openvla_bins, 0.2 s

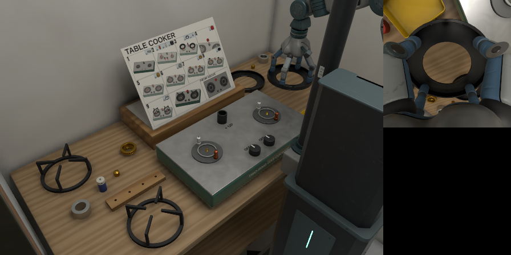R 392 -215 1303, 2 76 65, -81 -37 46, 133, tips 0 -77 159, 76 0 159, 0 76 160, -76 0 160. Base. Camera 832, -2 -77 -64

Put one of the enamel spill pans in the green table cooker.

103 148 98 127 127 128 255 128 126 126 130 128 126 128 130 126 126 128 126 128 128 128
